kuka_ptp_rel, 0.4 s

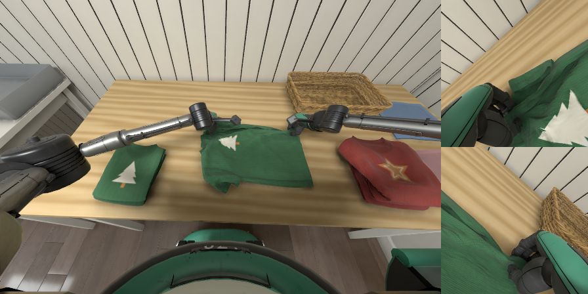R joints 101 66 -124 105 42 -39 71, 531 -306 13, 2 0 -100, 100 -5 2, 1, tips 17 46 119, 21 62 124, 4 62 123, -13 63 121, -28 65 109. L joints 64 30 -79 97 26 -71 69, 537 35 15, 2 0 -100, -100 6 -2, 2, tips 17 -45 120, 21 -62 124, 4 -62 123, -12 -62 121, -28 -64 109. Torso joints 256. Base. Head 0 49. Camera 124 0 498, 57 0 -82, 0 -100 0

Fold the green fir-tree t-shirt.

R: PTP_REL {A1 -0.08, A2 0.56, A3 0.03, A4 0.67, A5 -0.48, A6 -0.19, A7 0.19}
R: GRIP(0.0)
R: SET_thumb({thumb_x 0.0, thumb_y 4.3, thumb_z -1.3})
R: SET_index({index_x -0.1, index_y -3.8, index_z -0.2})
R: SET_middle({middle_x 0.6, middle_y -4.2, middle_z -0.5})
R: SET_ring({ring_x 0.0, ring_y -2.9, ring_z 0.1})
R: SET_little({little_x -0.1, little_y -2.8, little_z 0.0})
L: PTP_REL {A1 -0.22, A2 0.28, A3 -0.04, A4 0.73, A5 -0.26, A6 -0.32, A7 0.32}
L: GRIP(0.0)
L: SET_thumb({thumb_x 0.4, thumb_y -5.2, thumb_z -2.2})
L: SET_index({index_x -0.3, index_y 3.9, index_z -1.1})
L: SET_middle({middle_x -0.2, middle_y 4.9, middle_z -0.9})
L: SET_ring({ring_x 0.0, ring_y 2.7, ring_z 0.0})
L: SET_little({little_x 0.1, little_y 3.5, little_z 0.0})
